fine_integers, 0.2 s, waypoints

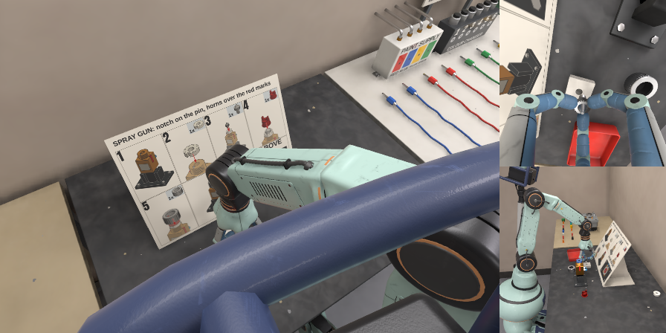R 345 53 58, 0 0 -100, -94 34 0, 17, tips 0 -17 132, 15 8 132, -14 8 132. Camera 89 232 772, 44 -37 -82, -61 -79 2
34537,5285,5759,17992,-25681,15,1715,0,-1709,13151,1455,778,13217,-1376,842,13183

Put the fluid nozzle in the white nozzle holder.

34923,5545,4593,18014,-25718,-104,243,0,-332,12158,-483,-557,11488,828,64,11485
